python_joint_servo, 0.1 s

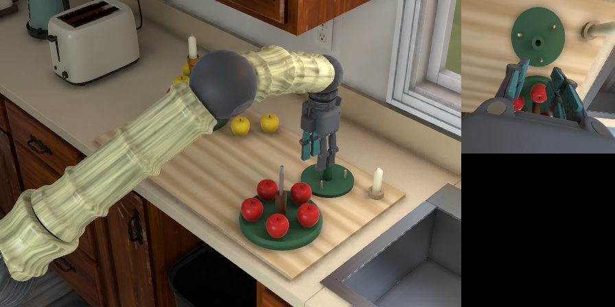R joints 134 32 14 78 -37 -62 27, 850 -467 1033, -1 0 -100, -36 -93 0, 44. Torso joints 637. Camera -479 -1105 2112, 67 45 -59, 55 -84 -2
arm.servo_j([2.338, 0.561, 0.245, 1.365, -0.648, -1.082, 0.474])
arm.gripper.move(0.044)
torso.move(0.637)

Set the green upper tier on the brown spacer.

arm.servo_j([2.249, 0.533, 0.281, 1.232, -0.629, -1.111, 0.445])
torso.move(0.635)
